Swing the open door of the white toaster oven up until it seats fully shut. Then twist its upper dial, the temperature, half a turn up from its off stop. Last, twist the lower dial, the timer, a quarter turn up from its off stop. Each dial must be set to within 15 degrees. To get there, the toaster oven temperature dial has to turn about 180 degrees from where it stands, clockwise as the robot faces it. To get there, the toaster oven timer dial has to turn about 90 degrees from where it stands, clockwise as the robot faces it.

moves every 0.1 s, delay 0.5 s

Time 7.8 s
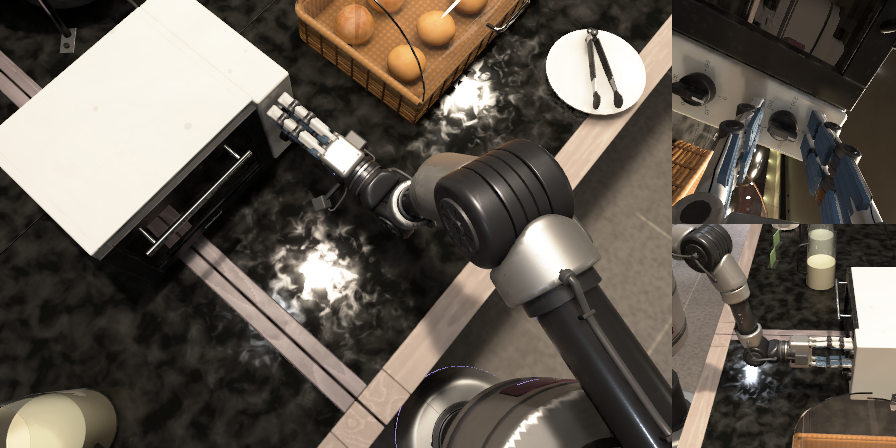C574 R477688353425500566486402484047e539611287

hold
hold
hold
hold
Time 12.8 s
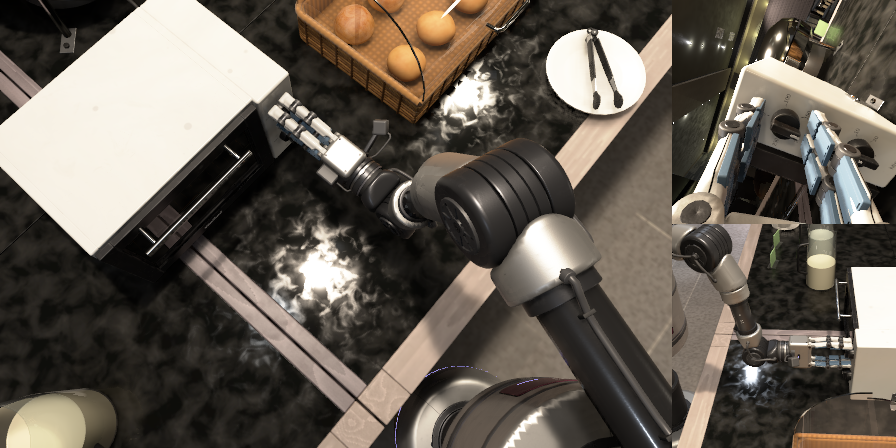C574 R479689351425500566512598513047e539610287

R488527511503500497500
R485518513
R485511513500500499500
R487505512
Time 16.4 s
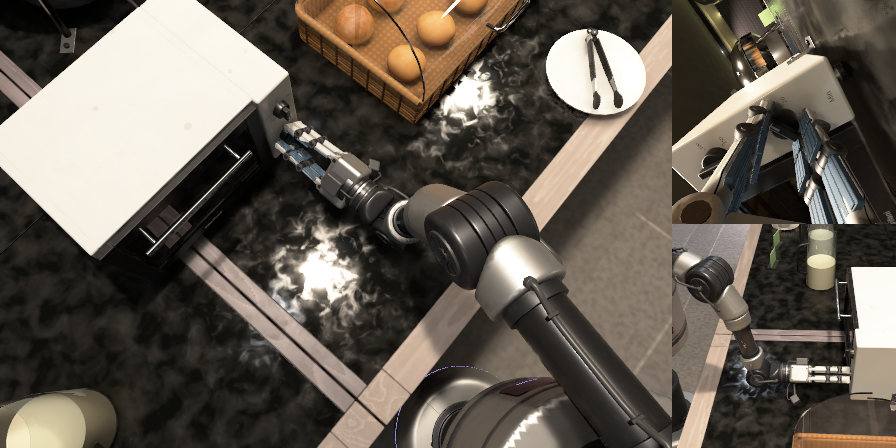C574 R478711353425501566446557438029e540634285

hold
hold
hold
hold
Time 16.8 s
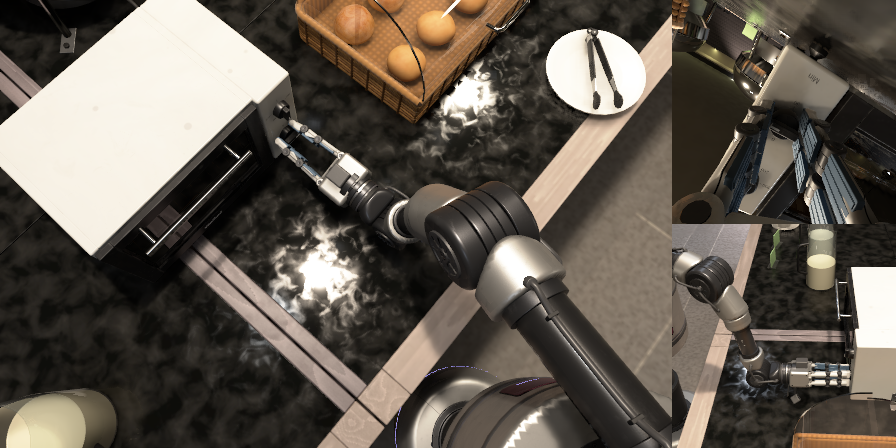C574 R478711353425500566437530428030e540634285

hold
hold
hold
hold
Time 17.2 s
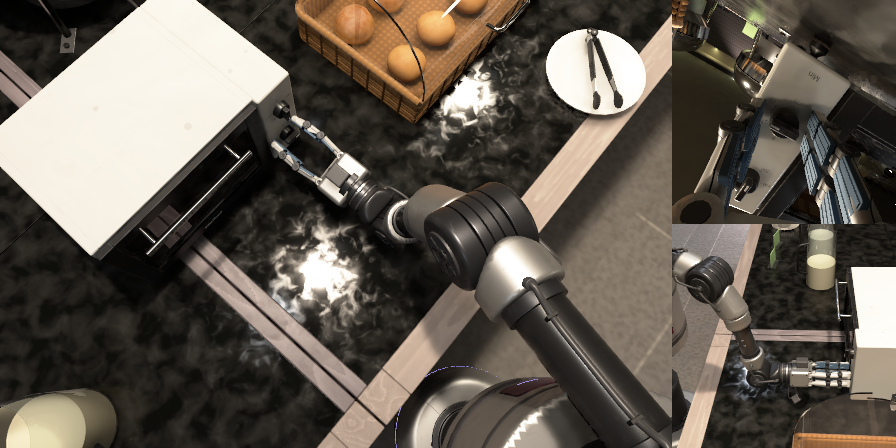C574 R477711353425499566437530428047e540634285

R500501500
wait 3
R508499493500500500529
R517498485500500500540
R526494477499500500540
R530489473500500500540
R530485474500500500540
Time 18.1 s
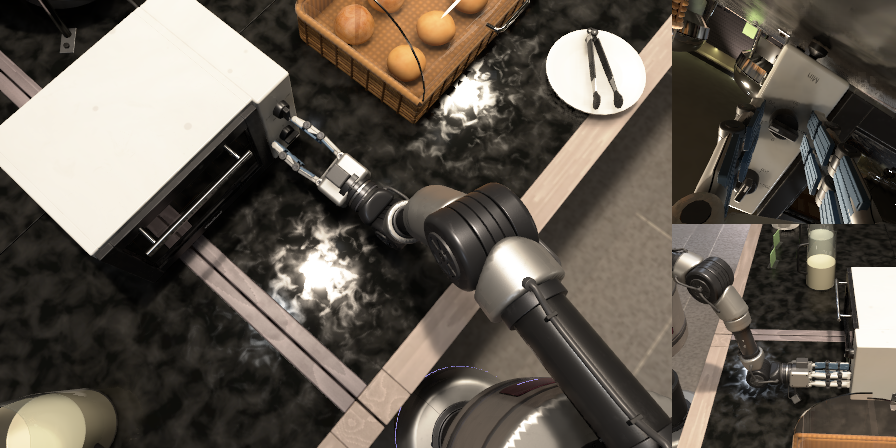C574 R477711353425499566437530428047e540635285

R526484477500500500540
R519486484500500500540
R512490489501500500536
R506495495
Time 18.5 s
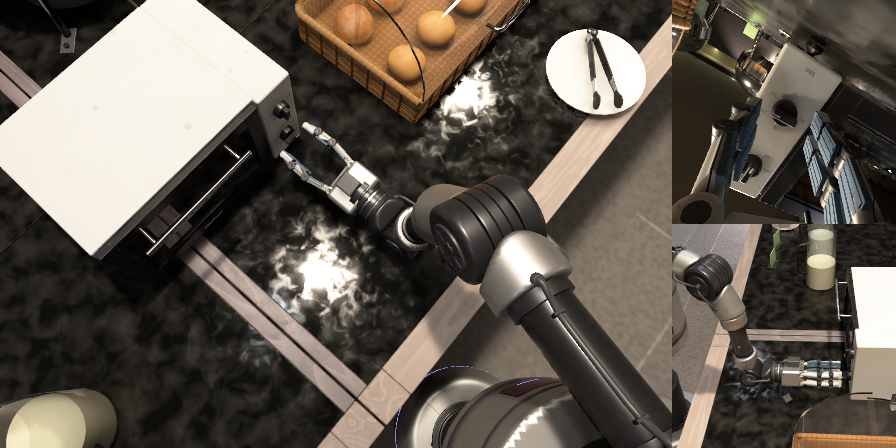C574 R486709346425500566437530428062e542628288

R501498499
hold
R500500500
hold
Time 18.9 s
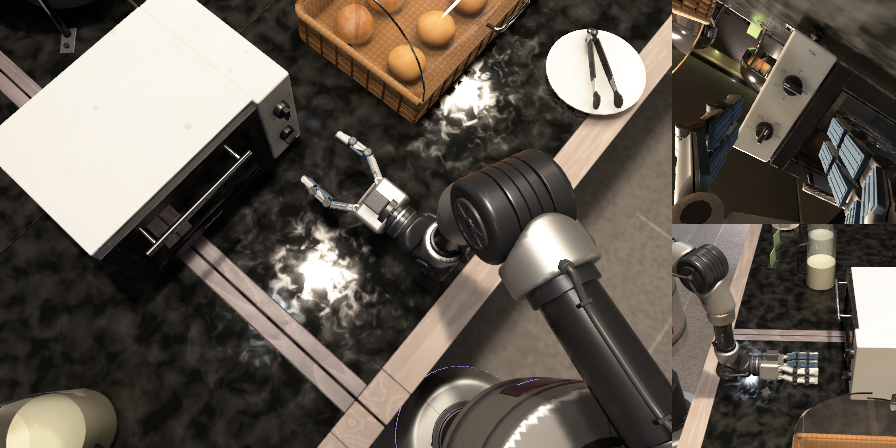C574 R495703337425501566437530428097e546621290

hold
hold
hold
hold
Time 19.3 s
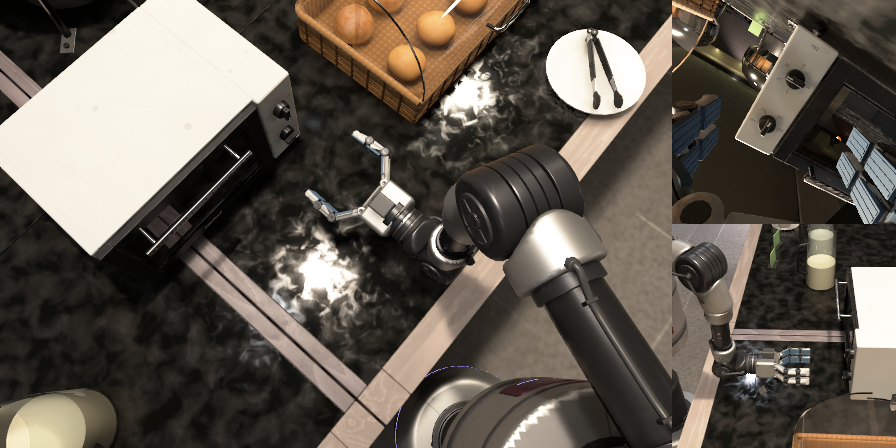C574 R496702336425500566437531429120e546620290

hold
hold
hold
hold
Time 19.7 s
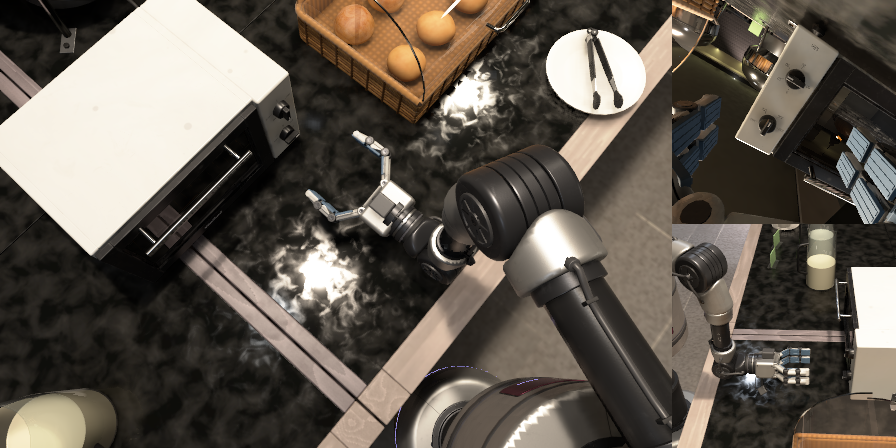C574 R496703336425500566437531429120e546620290

hold
hold
hold
hold
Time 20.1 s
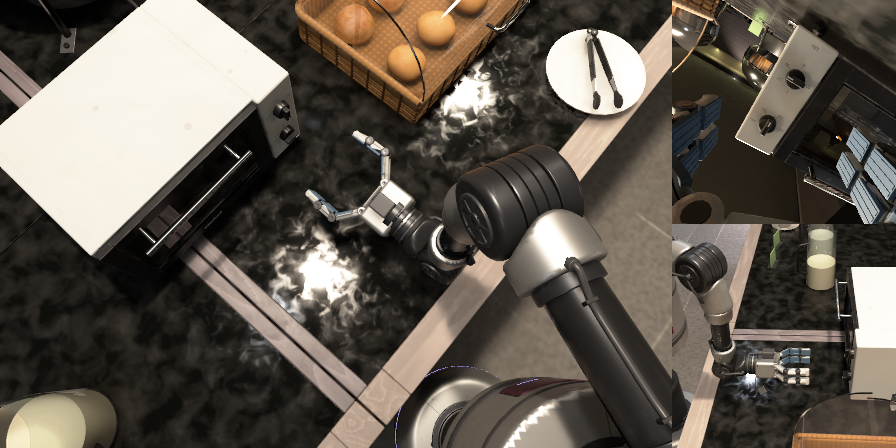C574 R496703336425500566437531428120e546620290

done
